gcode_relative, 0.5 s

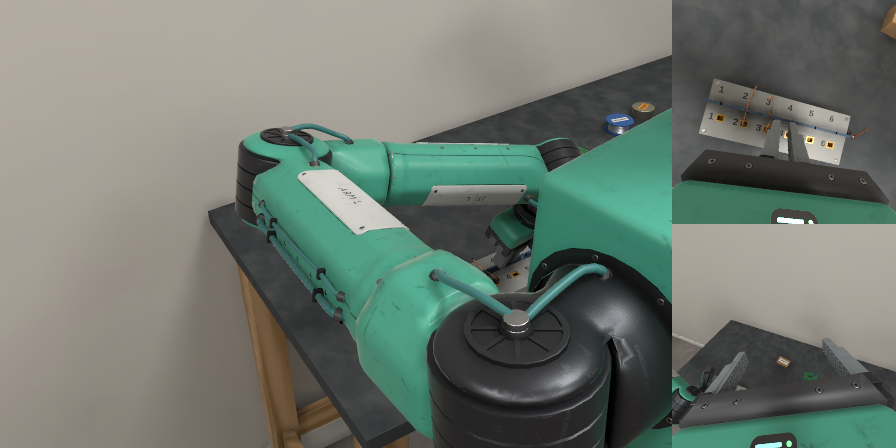R 440 -419 1338, 87 17 -47, 29 -93 21, 110. L 441 -173 906, 38 -5 -92, -5 -100 4, 12. Camera -109 493 1601, 67 -44 -59, -58 -81 -6

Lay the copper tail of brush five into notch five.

T1 G91 G1 X0.0 Y-0.3 Z-0.1
T2 G91 G1 X-7.0 Y-55.6 Z-0.9 A-7.4 B12.5 C26.9 S12.0
